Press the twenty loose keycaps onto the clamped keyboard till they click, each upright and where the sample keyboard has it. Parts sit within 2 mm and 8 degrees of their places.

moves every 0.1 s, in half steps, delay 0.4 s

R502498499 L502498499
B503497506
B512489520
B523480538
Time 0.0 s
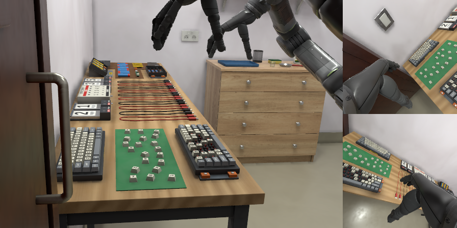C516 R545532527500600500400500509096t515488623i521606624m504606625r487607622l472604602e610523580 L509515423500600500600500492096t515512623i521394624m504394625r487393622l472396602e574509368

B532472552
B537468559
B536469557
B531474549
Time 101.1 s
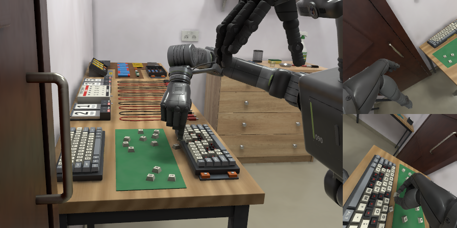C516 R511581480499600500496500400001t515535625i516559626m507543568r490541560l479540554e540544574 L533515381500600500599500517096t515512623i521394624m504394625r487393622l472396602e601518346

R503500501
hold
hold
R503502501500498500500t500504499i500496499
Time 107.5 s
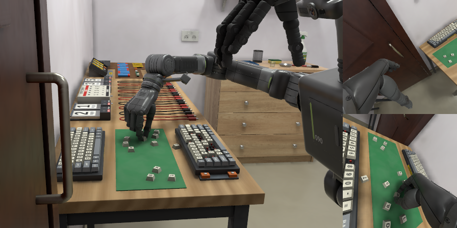C516 R481590500500600500449500414002t515535625i516560625m506544573r490540565l479539558e543548580 L533515381500600500599500517096t515512623i521394624m504394625r487393622l472396602e601519347

R582478458500536500500i501494499m500500498r500501498l501501499
R593470453500552500500
R592466451500562500500
R595474449499570498500
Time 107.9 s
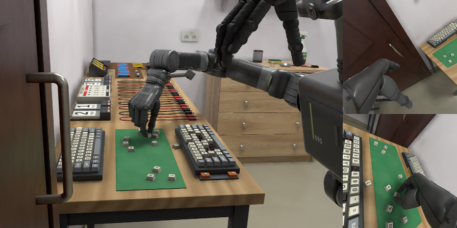C516 R486586498500600500447500415002t515535625i516560625m507544569r490540562l478540555e544546580 L533514381500600500599500517096t515512623i521394624m504394625r487393622l472396602e601519347

R597488448499574498500
R599496447499572498500
R599498447500562500500
R589498454500546500500
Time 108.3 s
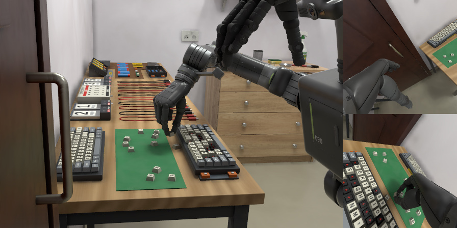C516 R504581488499600501420500440002t515535624i516560626m507544568r490541560l479541555e546540580 L533514381500600500599500517096t515512623i521394624m504394625r487393622l472396602e601519347

R568502466499526498500
R541502480
R519502492499502498500
hold
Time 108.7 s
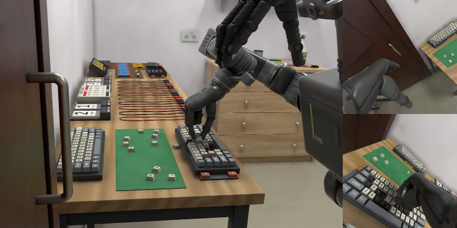C516 R523580478499600500402499480002t515535624i516560626m507544568r490541560l479541555e538528565 L533515381500600500599500517096t515512623i521394624m504394625r487393622l472396602e601519347

hold
hold
R504502503500498500500t500505499i500495498m500500499
R505506504t500502499i500498499
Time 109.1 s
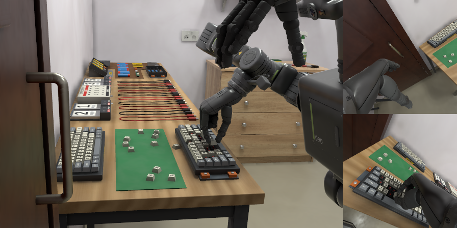C516 R530581474500600500401500488002t515535624i516560626m507544568r490541560l479541555e535524554 L533515381500600500599500517096t515512623i521394624m504394625r487393622l472396602e601519347

R505506504500498500500t500499500i500501500m500500501
Ri500501500m500500501
Rt500499500i500502500
Rt500498500i500502500
Rt500495500i500504500
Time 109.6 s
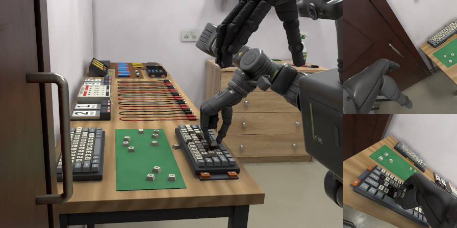C516 R530582474500600500401500487002t515535625i516560626m507544567r490541560l479541555e535524554 L533515381500600500599500517096t515512623i521394624m504394625r487393622l472396602e601519347

Rt500493500m500500502r500500502l500500502
Rt500493500r500500503
Ri499501500m500500502r500501503
Rt500499500m500500502r500500502l500500502
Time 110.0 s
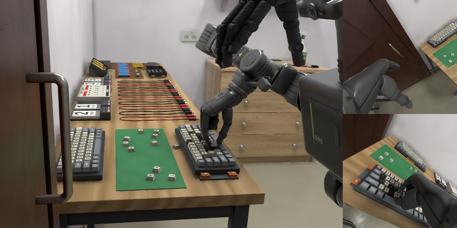C516 R531582474500600500401500487005t515534624i516562626m507544568r490541560l479541555e535524554 L533515381500600500599500517096t515512623i521394624m504394625r487393622l472396602e601519347

R500498504t500501500r500500502
Rt500502500m499500502
Rm499500502r500499501l500499501
Rr500499501
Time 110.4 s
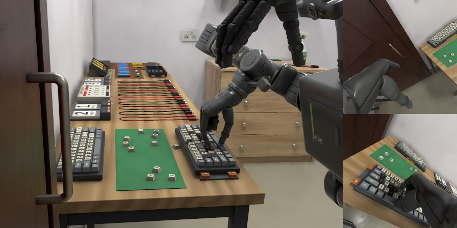C516 R531582474500600500401500487014t515526624i516565626m507544570r490541563l478541557e535524554 L533515381500600500599500517096t515512623i521394624m504394625r487393622l472396602e601519347

Rm500500502
Rl501499501
R504494503501500497500
R511488503501500493500e506490503
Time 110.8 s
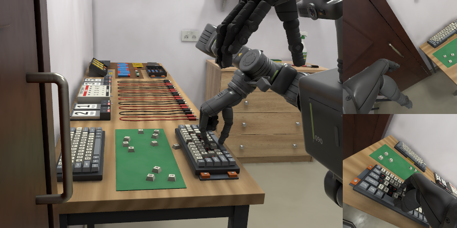C516 R530582475500600500401500487012t515528624i515566626m506544573r490540566l478540559e535524554 L533515381500600500599500517096t515512623i521394624m504394625r487393622l472396602e601519347

R518486504501500488500
R522490507501500486500
R517500507501500488500
R509510504501500493500
R504520503
R501528502
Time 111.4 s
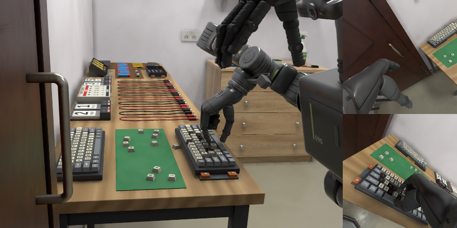C516 R532580475504600501401504487012t515528624i515566626m506544574r490540566l479539560e536523555 L533515381500600500599500517096t515512623i521394624m504394625r487393622l472396602e601519347

R504532503
hold
R508520502502498495500
R510504502i499505502
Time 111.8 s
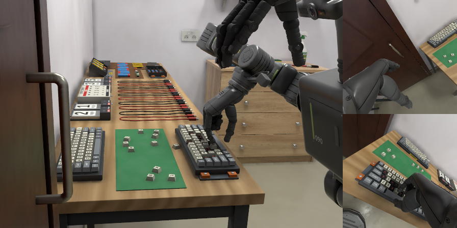C516 R534581476509600501401509487011t515528624i515565625m506544574r490540566l479539560e536524555 L533514381500600500599500517096t515512623i521394624m504394625r487393622l472396602e601519347

R510488502
R505474502i499505501
R503468501
Ri500499500
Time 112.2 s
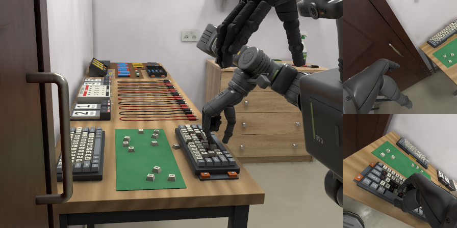C516 R533582476507600500401507487010t515528624i515562624m506544574r490540566l479539560e535525556 L533515381500600500599500517096t515512623i521394624m504394625r487393622l472396602e601519347

R504492503
hold
hold
R480490506501498502500i500499499e504500512
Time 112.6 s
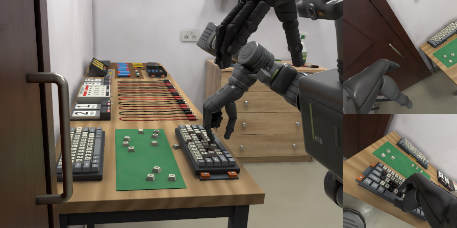C516 R534578476510600501401510486013t515528624i515567626m506544575r490540566l479539560e536523556 L533515380500600500599500517096t515512623i521394624m504394625r487393622l472396602e601519347

R456482510499496503500e508506523
R423482517497494504500e509518534
R396488522498492505500e506530540
R380494526498490505500e502538533
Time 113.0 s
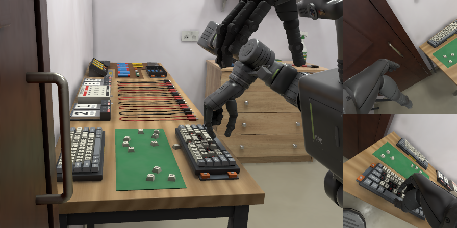C516 R535578476510599501401510486012t515528624i515566626m506544575r490540566l479539560e537523556 L533515381500600500599500517096t515512623i521394624m504394625r487393622l472396602e601519347

R375500526499490507500e500536530
R380504526499490507500e496534518
R377508525499490507500e494528510
R379514524497488506500
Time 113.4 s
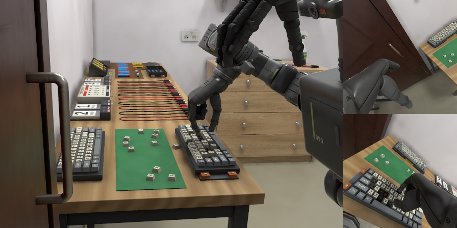C516 R521575478508600501402508482012t515528624i515565625m506544575r490540566l479539560e538525562 L533515381500600500599500517096t515512623i521394624m504394625r487393622l472396602e601519347

R381522523497490506500
R394532523498490508500
R412538518499492507500
R442538511
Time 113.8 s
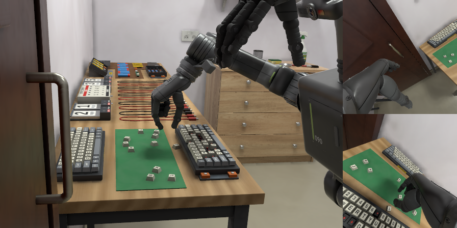C516 R496576483505600501403505475012t515528624i515565625m506544575r490540566l479539560e537532565 L533514381500600500599500517096t515512623i521394624m504394625r487393622l472396602e601519347

R471532504499498503500e495512496
R491520500e500504500
Re499502498
hold
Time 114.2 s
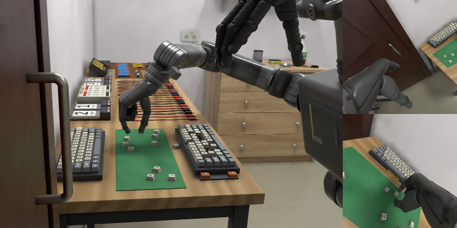C516 R474582487501600500405501469012t515528624i515565625m506544575r490540566l479539560e535539565 L533515381500600500599500517096t515512623i521394624m504394625r487393622l472396602e601519347

hold
hold
hold
hold
